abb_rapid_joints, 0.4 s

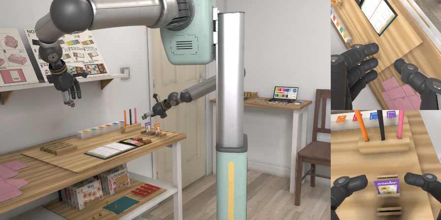R joints -43 23 13 109 9 -20 125, 387 -509 910, 77 -35 -53, -42 -91 -1, 48, tips 0 -33 129, 23 102 129, 0 32 131, -23 102 129. L joints 78 63 -86 114 -55 13 67, 490 153 1120, 7 -61 -79, -23 76 -60, 22, tips 0 21 145, 23 -19 146, 0 -19 146, -23 -19 147. Torso joints 914. Base. Camera -152 1266 1300, 23 -95 -19, -97 -23 -3
T_ROB_R: MoveAbsJ [-42.5,23.0,13.1,109.1,9.4,-19.7,125.3], vmax, fine, tool0;
T_ROB_R: g_MoveTo 47.6;
T_ROB_R: Set_thumb [0.0,-33.5,129.2];
T_ROB_R: Set_index [23.0,102.4,129.0];
T_ROB_R: Set_middle [0.0,31.8,130.7];
T_ROB_R: Set_ring [-23.0,102.4,129.1];
T_ROB_L: MoveAbsJ [78.3,62.7,-86.0,113.9,-54.5,13.0,67.1], vmax, fine, tool0;
T_ROB_L: g_MoveTo 22.3;
T_ROB_L: Set_thumb [0.0,21.1,145.1];
T_ROB_L: Set_index [23.0,-18.7,146.2];
T_ROB_L: Set_middle [0.0,-18.9,146.1];
T_ROB_L: Set_ring [-23.0,-18.8,146.7];
Set_torso [914.4];
Set_base [0.0,0.0,0.0];

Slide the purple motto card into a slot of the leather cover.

T_ROB_R: MoveAbsJ [-41.7,22.9,12.8,107.9,9.4,-19.1,125.2], vmax, fine, tool0;
T_ROB_R: g_MoveTo 47.1;
T_ROB_R: Set_thumb [0.0,-32.9,129.5];
T_ROB_R: Set_index [23.0,102.2,129.1];
T_ROB_R: Set_middle [0.0,32.0,130.7];
T_ROB_R: Set_ring [-23.0,102.5,129.0];
T_ROB_L: g_MoveTo 22.5;
T_ROB_L: Set_thumb [0.0,20.6,144.9];
T_ROB_L: Set_index [23.0,-18.8,146.1];
T_ROB_L: Set_middle [0.0,-19.4,146.1];
T_ROB_L: Set_ring [-23.0,-18.7,146.8];
Set_base [0.0,-0.1,0.0];
